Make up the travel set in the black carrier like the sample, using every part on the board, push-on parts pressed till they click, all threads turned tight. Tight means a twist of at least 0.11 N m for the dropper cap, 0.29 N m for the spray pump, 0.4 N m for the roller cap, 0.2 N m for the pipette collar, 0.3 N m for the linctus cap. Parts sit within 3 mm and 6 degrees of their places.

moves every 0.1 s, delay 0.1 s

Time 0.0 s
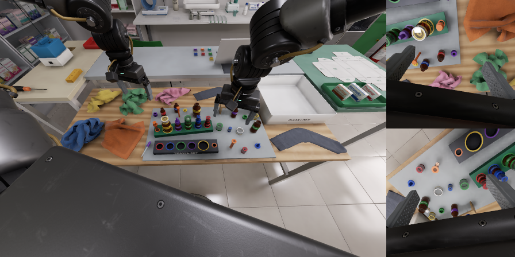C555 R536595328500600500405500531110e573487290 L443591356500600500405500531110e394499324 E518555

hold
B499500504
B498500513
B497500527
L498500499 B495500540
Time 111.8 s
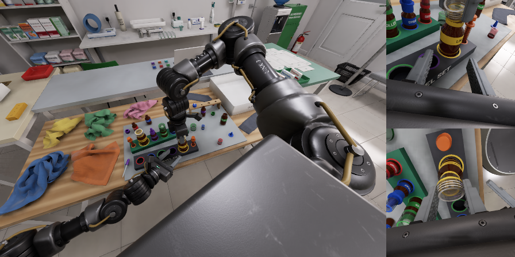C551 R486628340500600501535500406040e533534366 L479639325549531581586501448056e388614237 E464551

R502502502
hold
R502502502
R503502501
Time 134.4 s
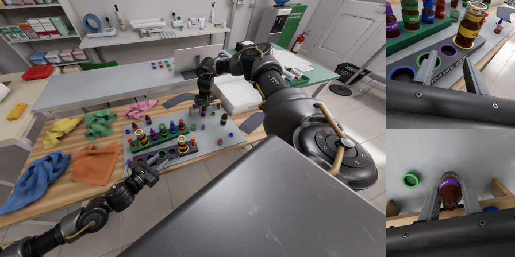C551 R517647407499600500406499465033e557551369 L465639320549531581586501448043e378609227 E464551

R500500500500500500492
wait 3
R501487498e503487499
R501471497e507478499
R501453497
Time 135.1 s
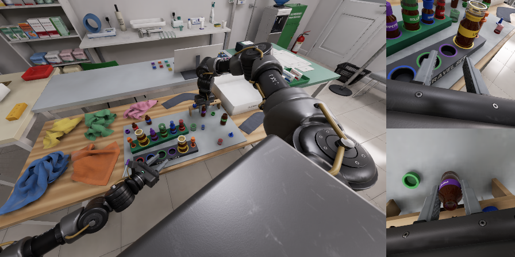C551 R517644406499600500406499465032e559547369 L465639320549531581586501448043e378609227 E464551

R500443497
R498443496
R494449492500499499500e500466495
R488463481500492499500e499470495
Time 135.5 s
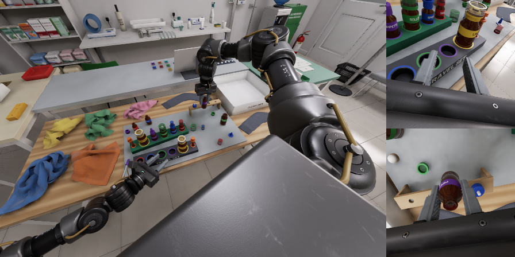C551 R516623405499600500406499465032e562534367 L465639320549531581586501448043e378609227 E464551

R481477469500484500500e499478496
R473490457499477500500e496488498
R468497449499474500500e490492499
R465500445499473500500e484494500
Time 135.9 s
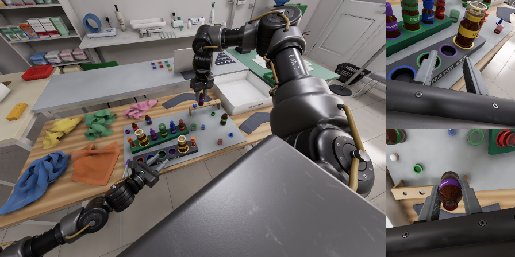C551 R508614391500600500417500444032e560528366 L465639320549531581586501448043e378609227 E464551

R464500444500472500500e476486498
R464500443500472500500e469484497
R464500443499473500500e465488497
R464500443499473500500e462492497
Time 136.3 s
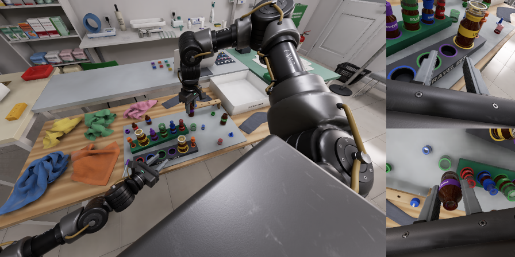C551 R494614368500600501445501417032e549522365 L465639320549531581586501448043e378609227 E464551

R464500443499472500500e456494495
R465501445500472500500e453495492
R466502447500474500500e452497490
R473510457499479500500e458504491
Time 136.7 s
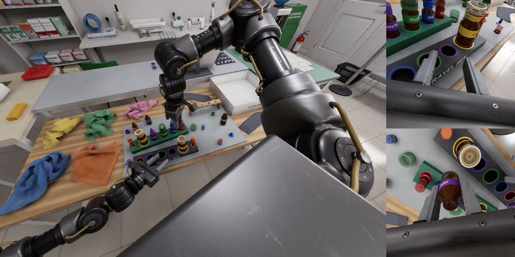C551 R479614345500600501481501402032e529520362 L465639320549531581586501448043e378609227 E464551

R481519470499485500500e466512494
R490528483499492500500e477520499
R495533493e487529504
R499535498
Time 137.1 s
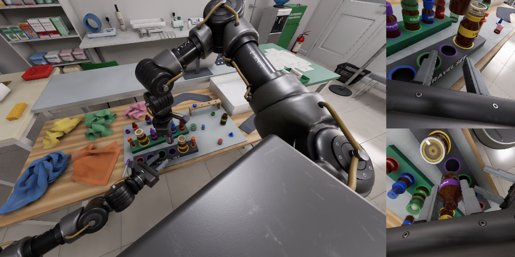C551 R473623334501600500500500400032e519527361 L465639320549531581586501448043e378609227 E464551

R500535500
R500531500
R500527500
R500516500
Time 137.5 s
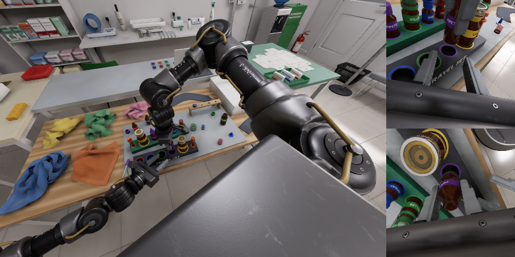C551 R472635334501600500500500400032e517536362 L465639320549531581586501448043e378609227 E464551

hold
R501500500
hold
hold
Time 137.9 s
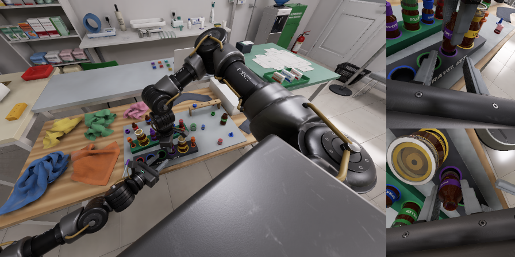C551 R472640334500600500500500400032e516540362 L465639320549531581586501448043e378609227 E464551

R500500500
R500503500
R500505499
R500506499
R501506500
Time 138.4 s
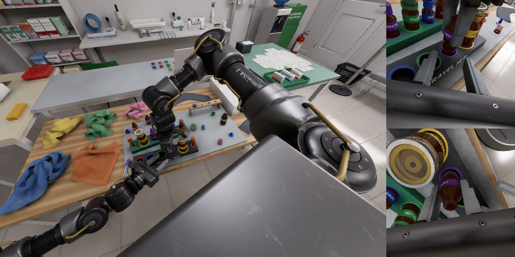C551 R472641334500600500500500400032e516541362 L465639320549531581586501448043e378609227 E464551

R501506500
R500505500
R500505500
R500506500
